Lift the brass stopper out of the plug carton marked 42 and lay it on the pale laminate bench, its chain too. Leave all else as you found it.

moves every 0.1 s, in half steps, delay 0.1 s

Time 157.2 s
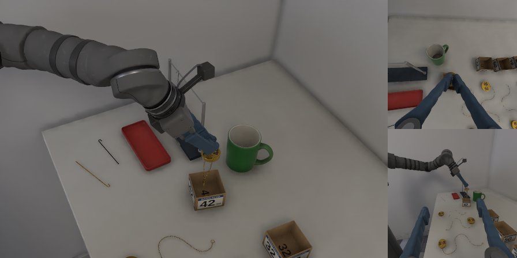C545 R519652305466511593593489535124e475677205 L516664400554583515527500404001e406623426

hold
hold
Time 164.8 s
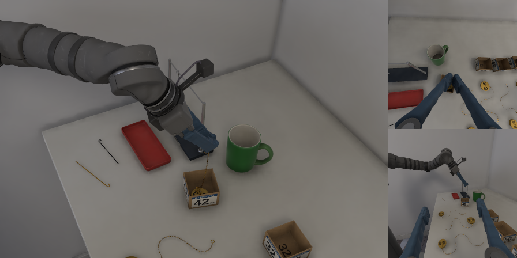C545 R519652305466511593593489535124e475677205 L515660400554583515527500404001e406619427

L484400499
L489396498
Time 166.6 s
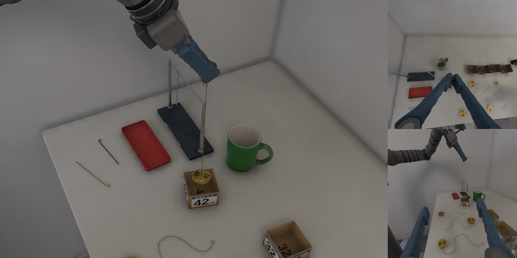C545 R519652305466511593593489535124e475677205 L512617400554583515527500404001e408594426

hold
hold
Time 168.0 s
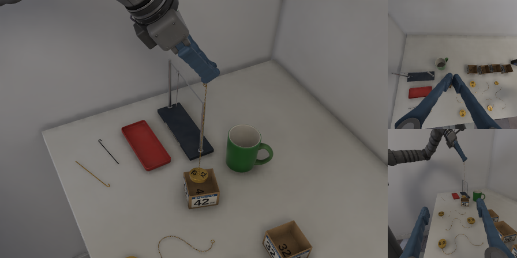C545 R519652305466511593593489535124e475677205 L512617400554583515527500404001e408594426

hold
hold
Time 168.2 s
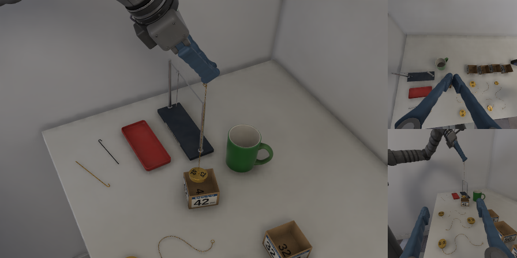C545 R519652305466511593593489535124e475677205 L512617400554583515527500404001e408594426

hold
hold
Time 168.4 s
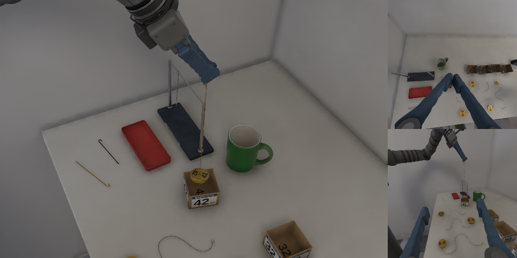C545 R519652305466511593593489535124e475677205 L512617400554583515527500404001e408594426

hold
hold
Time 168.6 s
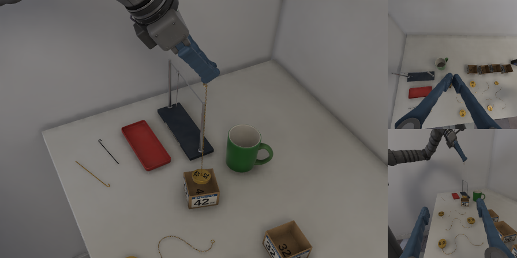C545 R519652305466511593593489535124e475677205 L512617400554583515527500404001e408594426

hold
hold
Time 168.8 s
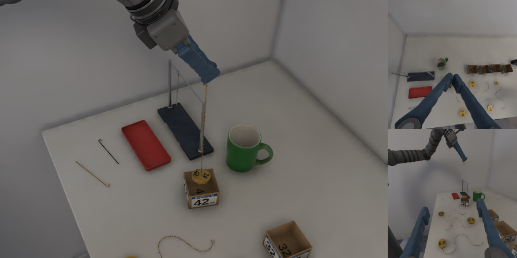C545 R519652305466511593593489535124e475677205 L512617400554583515527500404001e408594426

hold
hold
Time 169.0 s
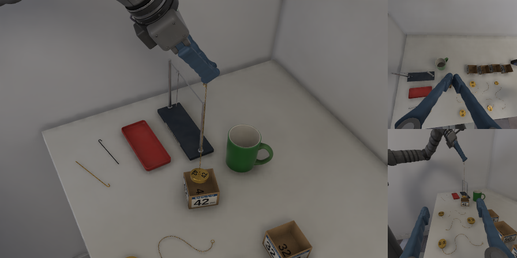C545 R519652305466511593593489535124e475677205 L512617400554583515527500404001e408594426

hold
L508500497
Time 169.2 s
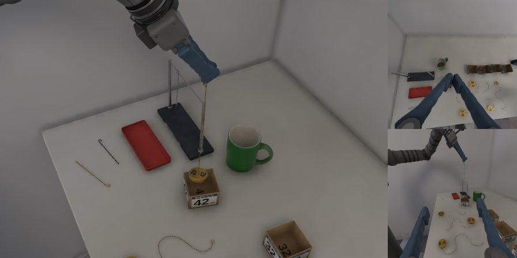C545 R519652305466511593593489535124e475677205 L512617400554583515527500404001e408594426

L519500496
L536500491
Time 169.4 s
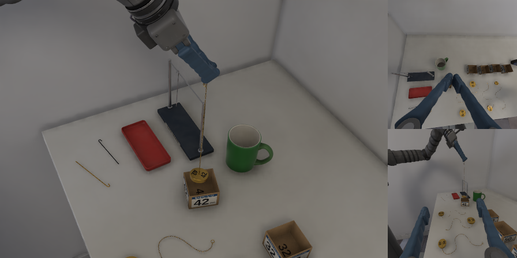C545 R519652305466511593593489535124e475677205 L512617400554583515527500404001e408594426

L550500490
L559500486
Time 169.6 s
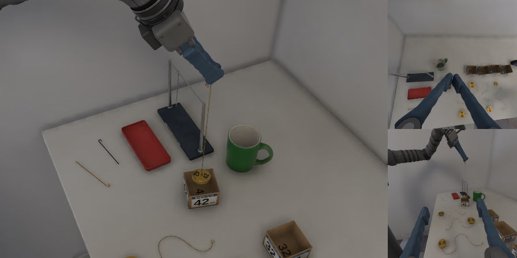C545 R519652305466511593593489535124e475677205 L516617399554583515527500404001e412593424

L565502487
L567508486
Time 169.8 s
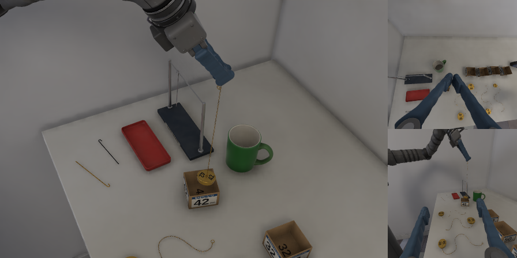C545 R519652305466511593593489535124e475677205 L521617398554583515527500404001e417593421

L568518485
L568538485
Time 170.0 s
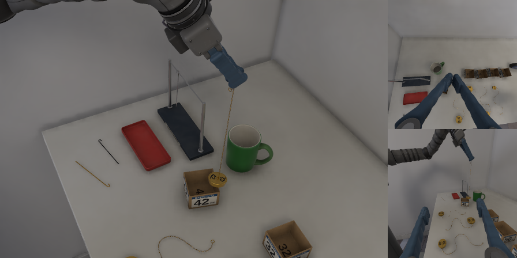C545 R519652305466511593593489535124e475677205 L527618397553583515527500404001e421593418

L568560485
L565574487
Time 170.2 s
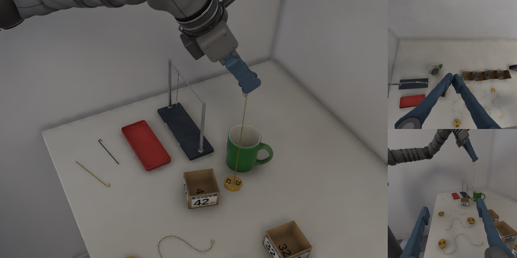C545 R519652305466511593593489535124e475677205 L532621396553583515527500404001e426595415

L560574488
L544568490
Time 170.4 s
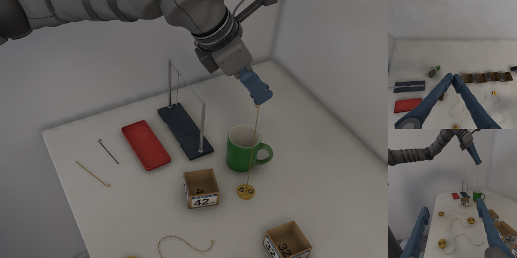C545 R519652305466511593593489535124e475677205 L538628395553583515527500404001e429599412

L532558493
L526554498
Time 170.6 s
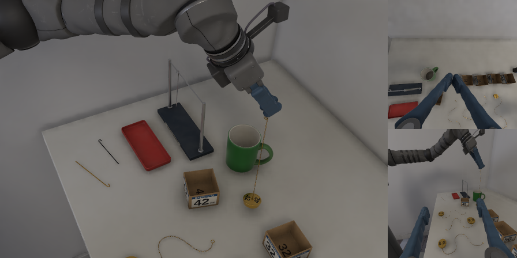C545 R519652305466511593593489535124e475677205 L541632394553583515527500404001e430600411

L531556502
L541570505500502500500
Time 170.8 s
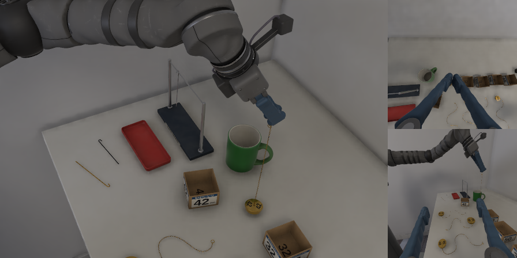C545 R519652305466511593593489535124e475677205 L543637394554583515527500404001e432603410

L549584509e526538471
L552600509
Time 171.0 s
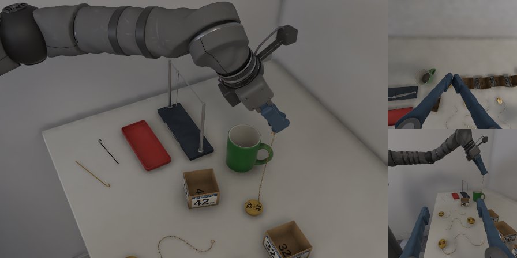C545 R519652305466511593593489535124e475677205 L548644394553583515527500404001e435607406

L552606509
L543612508
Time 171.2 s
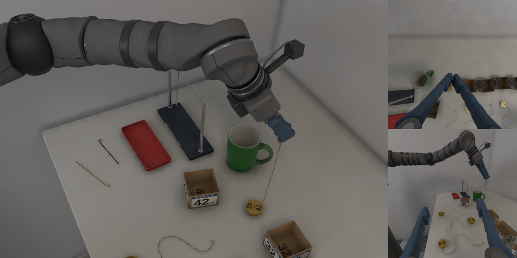C545 R519652305466511593593489535124e475677205 L552652395553583515526500404001e437611403

L538612507
L529612506
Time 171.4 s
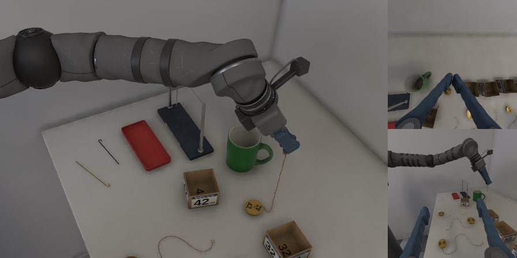C545 R519652305466511593593489535124e475677205 L556662396553583514526500404001e440616399

L524614505
L517614503
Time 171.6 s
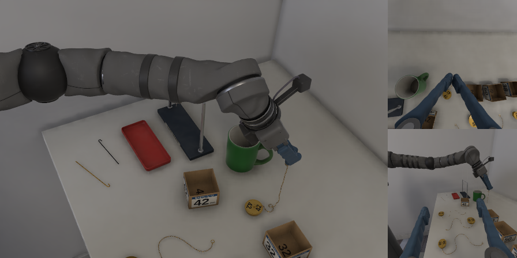C545 R519652305466511593593489535124e475677205 L558669396553583515526500404001e440618398

L511614502
L507612500
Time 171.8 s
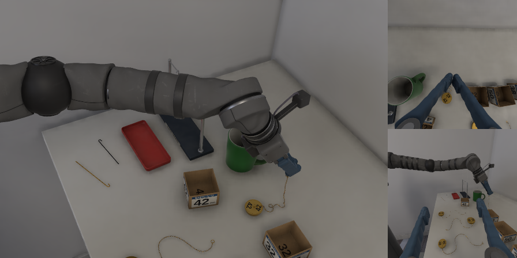C545 R519652305466511593593489535124e475677205 L559678396553583515526500404001e442623394

L504610499
L503600500
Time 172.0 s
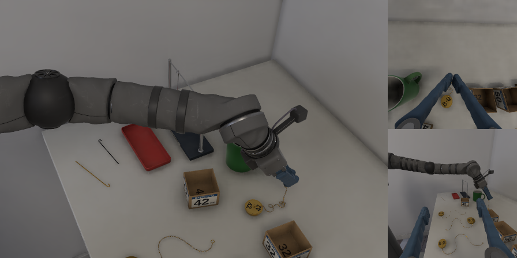C545 R519652305466511593593489535124e475677205 L560688396553583515526500404001e442628391

L501586502
L500558500
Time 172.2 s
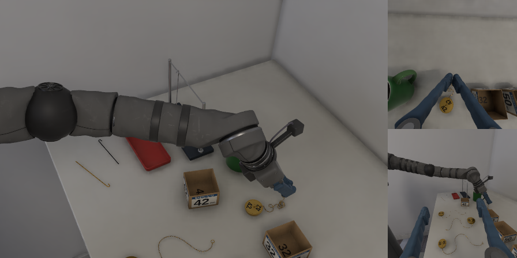C545 R519652305466511593593489535124e475677205 L561697396553583515526500404001e443632388

L500530500
L500510500
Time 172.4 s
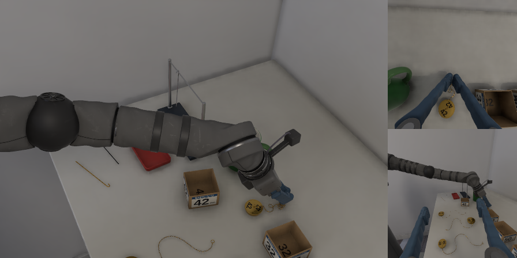C545 R519652305466511593593489535124e475677205 L561703396553583515526500404001e443635385

hold
hold
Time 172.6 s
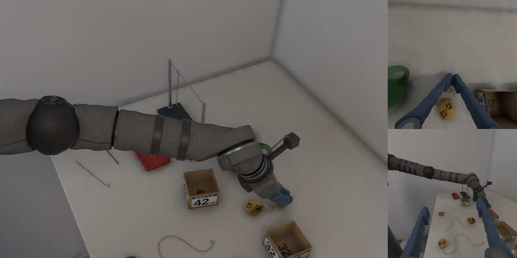C545 R519652305466511593593489535124e475677205 L561704396554583515526500404001e443635384

hold
hold
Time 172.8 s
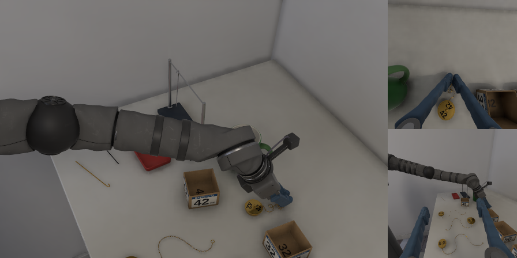C545 R519652305466511593593489535124e475677205 L561704396554583515526500404001e443635384

L500500500500500500529
hold
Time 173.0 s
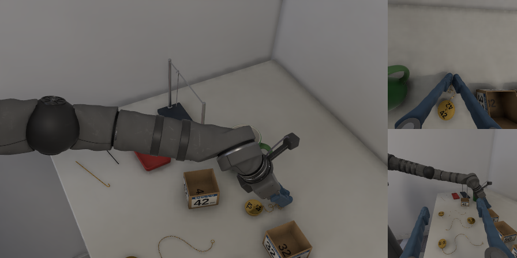C545 R519652305466511593593489535124e475677205 L561704396554583515526500404001e443635384

hold
hold
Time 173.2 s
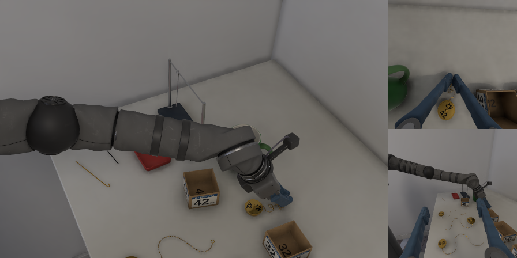C545 R519652305466511593593489535124e475677205 L561704396554583515526500404001e443635384

hold
hold
